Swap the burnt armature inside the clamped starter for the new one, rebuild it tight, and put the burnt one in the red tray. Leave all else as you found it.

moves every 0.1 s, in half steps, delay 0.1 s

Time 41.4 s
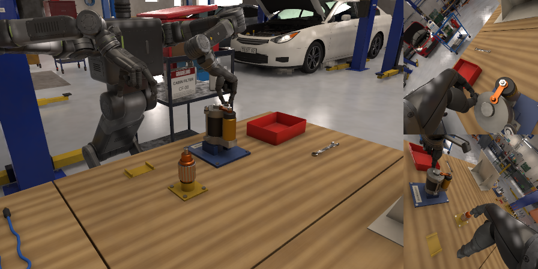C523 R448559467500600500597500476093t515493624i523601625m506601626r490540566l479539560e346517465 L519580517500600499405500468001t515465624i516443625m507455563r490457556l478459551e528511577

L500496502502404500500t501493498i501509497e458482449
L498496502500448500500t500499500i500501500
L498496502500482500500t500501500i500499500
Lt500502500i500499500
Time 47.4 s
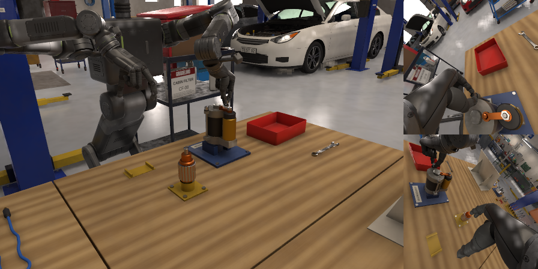C523 R448559467500600500597500476093t515493624i523601625m506601626r490540566l479539560e346517465 L519579517500600501445501417002t516465624i516442626m507455563r490457556l478458551e520507568

L500484502m500501501r500500501l501500501
L500464502m500501502l501501501e492474501
L497458506500508500500r500501501e487456506
L492472511500520500500l500501501e492458513
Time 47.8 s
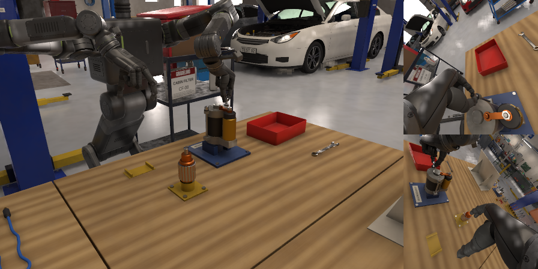C523 R448559467500600500597500476093t515493624i523601625m506601626r490540566l479539560e346517465 L519576517500600501444501417002t515466624i516442626m507455563r490457557l478458551e519504568

L487492520500536500500e503472521
L484506526500550500500e512480528
L481518531500562500500e517486533
L476520535500572500500t500493498i501508497e520484540
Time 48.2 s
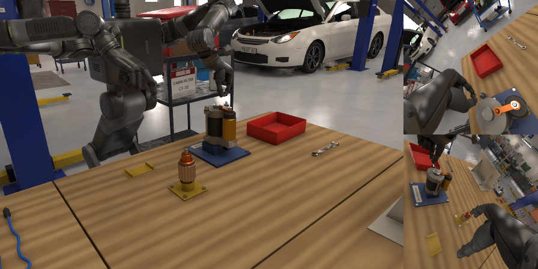C523 R447559467500600501597500476093t515493624i523601625m506601626r490540566l479539560e346517465 L517574520500600501426501433002t515466624i516442626m507456564r490458557l478459552e520498572

L471526542500584500500t501491498i502509497m500500499l501499500e529494549
L466530545500594500500t501490497i502510496r500499499l500499499
L464532547500602502500t501488496i502511496
L464534551500606502500t501487496i502513495
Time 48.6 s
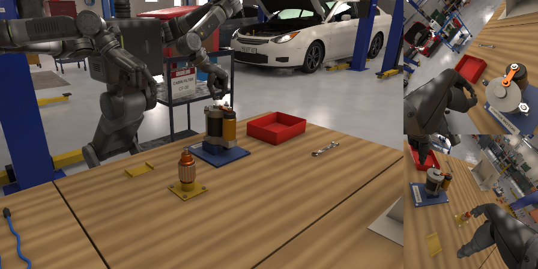C523 R447559467500600500597500476093t515493624i523601625m506601626r490540566l479539560e346517465 L511579528501600500401501486002t515466624i516443625m507456564r490458557l478459552e525496582

L464538549500606500500t501487496m500499499e536508581
L464544547500606500500e542534592
L467552541500608502500r500500499e552582618
L474560534498608502500e550622642
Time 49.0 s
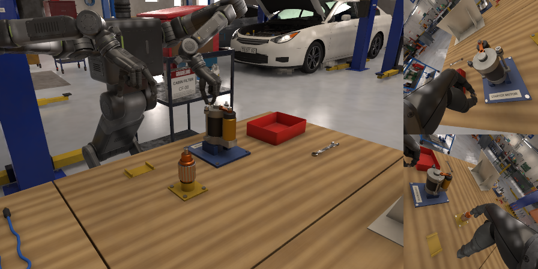C523 R447559467500600500597500476093t515493624i523601625m506601626r490540566l479539560e346517465 L505586537501600501414500551002t515466624i516443625m507455563r490457556l478458551e534499599

L483570528498602502500e532620633
L493578519498594500500e510596601
L498582510498582500500e500572561
L502578502498570500500e500546526
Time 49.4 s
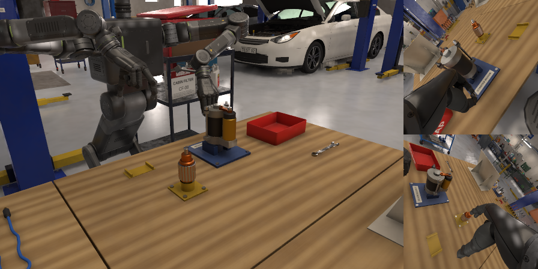C523 R448559467500600500597500476093t515493624i523601625m506601626r490540566l479539560e346517466 L499600543500600500473500596002t515466624i516443625m507454563r490457556l478458551e541522623

L504568501500558500500e500532502
L504556499500548500500e502518488
L502546498500536502500e503514484
L502538500500524500500e501518484
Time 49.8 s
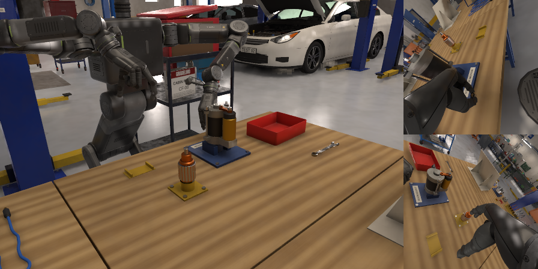C523 R447559467500600500597500476093t515493624i523601625m506601626r490540566l479539560e346517465 L499616544500600500526500597002t515466624i516443625m507454563r490457556l478458551e541529625

L500532502500514500500e499526494
L500530500t501491497i501508497
L500522500t500496499i500504499
L500510500498498500500t500501500i500501500
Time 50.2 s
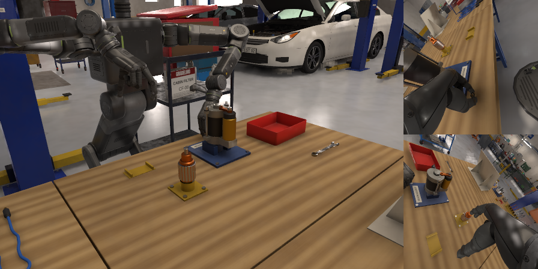C523 R447559467500600500597500476093t515493624i523601625m506601626r490540566l479539560e346517466 L499624544500600500537500593002t515466624i516443625m507454563r490457556l478458551e541534623

Li500499500
Lt500501500i500498500
Lt500502500i500497500
L502500502t500503500i500496500
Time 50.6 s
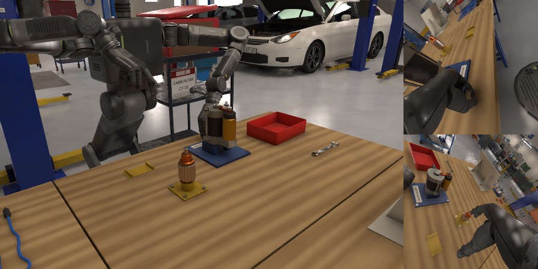C523 R447559467500600500597500476093t515493624i523601625m506601626r490540566l479539560e346517466 L499625544500600499537501593005t515468624i516441625m507455563r490457556l478458551e541535624

Lt500505500i499495500
hold
Lt500504500
L500480502i500498500
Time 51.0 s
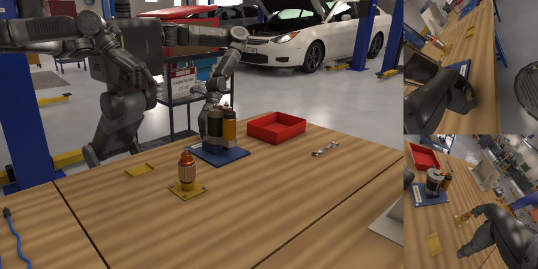C523 R447559467500600500597500476093t515493624i523601625m506601626r490540566l479539560e346517466 L499625544500600499537501593010t515471624i516437625m507455563r490457556l478458551e541535624

L500448502
L500416500500506500500t500499500m500502503r500500503l501502502e499452518
L500396500500514500500m500501506r500501504l500501503e496448526
L500382500500520500500m500500507r500502507l501502506e496434528
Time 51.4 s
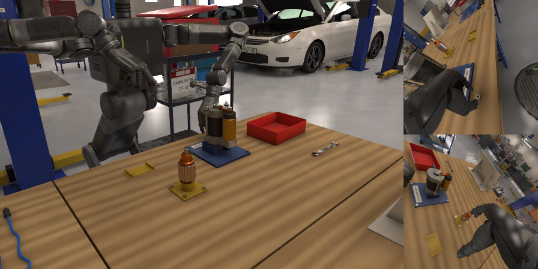C523 R448559467500600500597500476093t515493624i523601625m506601626r490540566l479539560e346517465 L499616544500600499538501593013t515473624i516435625m507455563r490457556l478459551e541529626

L500372500500524500500m500500504e490432525
L498370498502526500500i499500500r500499503l500500502e489442517
L500368490502528500500m499500502r500500502l500500502e492456511
L502384462502528502500r500500502e498462473
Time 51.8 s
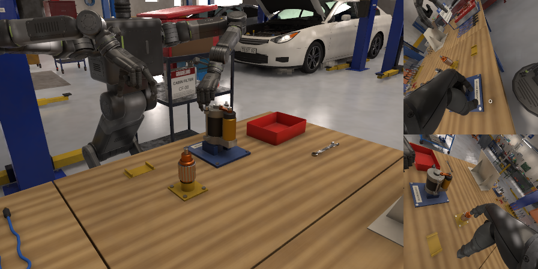C523 R447559467500600500597500476093t515493624i523601625m506601626r490540566l479539560e346517465 L499594544500600499550501587011t515472624i516435625m507456570r490459563l479461557e539516632

L503410428502528502500m500500502r500501503l501501502
L502446395502526500500m500500502r500501501l501500501
L504478375500524500500m500500502r500501501
L504500375500520502500m500500502e492514369
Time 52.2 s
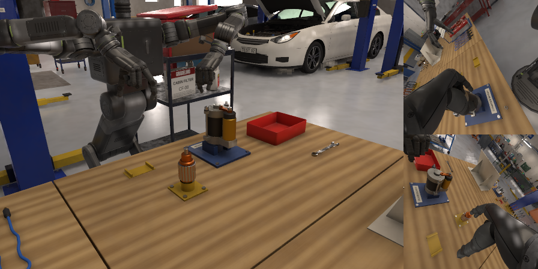C523 R447558468500600500597500476093t515493624i523601625m506601626r490540566l479539560e346517465 L500571530500600500568500573011t515472624i515435625m506456572r490459566l479461559e539510619

L504504385500516502500m500500502e484514384
L504512413498512500500
L503524446498508498500
L504534476
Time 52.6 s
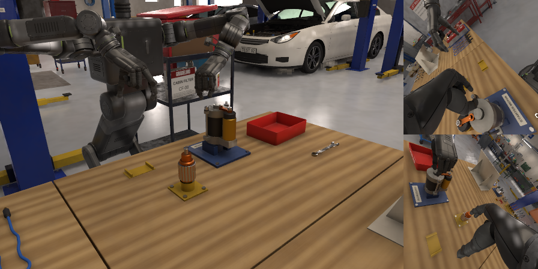C523 R448559467500600500597500476093t515493624i523601625m506601626r490540566l479539560e346517465 L500571508499600500576500564011t515472624i515435625m506456574r490460566l479461559e536514594

L503540494498500500500
L502532502
L501516504
L500502502t500496500i501504500
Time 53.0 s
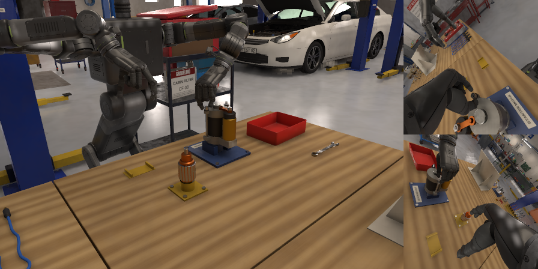C523 R448559467500600500597500476093t515493624i523601625m506601626r490540566l479539560e346517465 L500580503499600500578500562011t515472624i515435625m506456574r490460566l479461559e536519590

hold
Lt500496500i500504500
Lt500497500i500504500
Lt500497500i500504500
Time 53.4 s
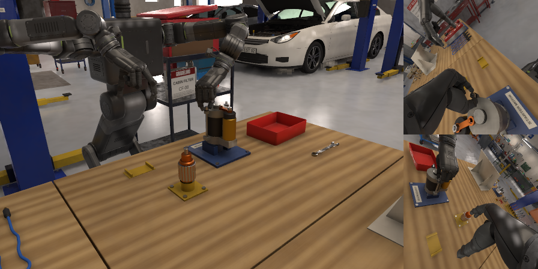C523 R447559467500600500597500476093t515493624i523601625m506601626r490540566l479539560e346517465 L500580502500600500578500563006t515468624i516439625m506456574r490460566l479461559e536519590

Lt500496500i501505500
Lt500499500i500501500
Lt500495498i501506498m500500499r500500499
Lt501489496i502511495m500500497r500500497l500500497
Lt501486496i502513495
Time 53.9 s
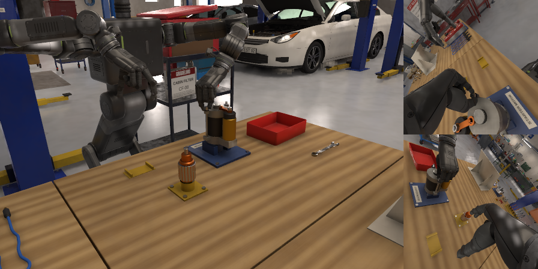C523 R447559467500600500597500476093t515493624i523601625m506601626r490540566l479539560e346517465 L500580502500600500578500563002t515466624i516442625m506456574r490460566l479461559e536519590

Lt501487496m500500497r500500497
Li502513496m500500497r500500497l501499498
Lm500500497r500500497l501499498
Lm500500497r500500497l501499498
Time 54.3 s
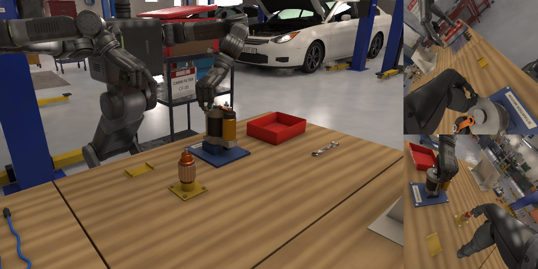C523 R447559467500600500597500476093t515493624i523601625m506601626r490540566l479539560e346517465 L500580502500600500578500563001t515465624i516442625m506456570r490460562l479460555e536519590

Li502513495m500500497r500500497l500500498
L501498504500480500500
L501498504500446500500m500500497r500499498l500500498e500450524
L501498504500428500500
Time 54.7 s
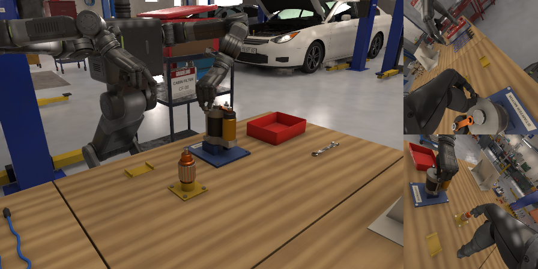C523 R447559467500600500597500476093t515493624i523601625m506601626r490540566l479539560e346517465 L500580502500600500571500570001t515465624i516443625m507456567r490460559l479460553e536518591

L501498504498428500500
L500498502498438500500m500499498r499499499l500499499e460394486
L499496504500462500500
hold
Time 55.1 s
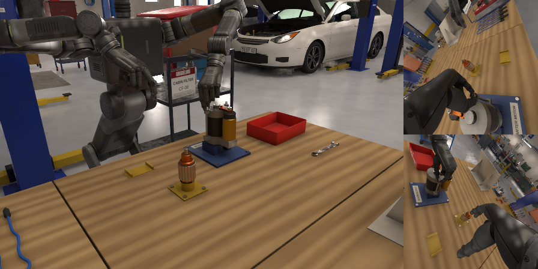C523 R447559467500600500597500476093t515493624i523601625m506601626r490540566l479539560e346517465 L500580502500600499531501595001t514465624i516442625m507455564r490459557l479459552e532500592

L502498502t503488496m500500499r500499499l500499499
hold
L501498504500496500500
L499498504500484500500e467452479
